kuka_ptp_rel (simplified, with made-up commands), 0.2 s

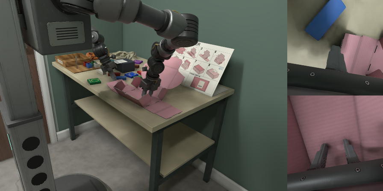R joints 74 17 -115 86 -45 -7 64, 479 -73 17, -2 27 -96, 100 5 0, 38. L joints 74 44 -123 105 -21 -23 -39, 473 236 23, 29 -32 -90, 5 -94 35, 0. Torso joints 840. Base. Camera -216 -874 521, 58 69 -42, 77 -63 3

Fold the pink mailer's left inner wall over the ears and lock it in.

R: PTP_REL {A1 -0.03, A2 0.08, A3 -0.02, A4 -0.15, A5 0.09, A6 0.17, A7 -0.18}
R: GRIP(38.0)
L: PTP_REL {A1 1.16, A2 1.55, A3 1.58, A4 3.30, A5 0.78, A6 -2.02, A7 0.69}
L: GRIP(30.0)
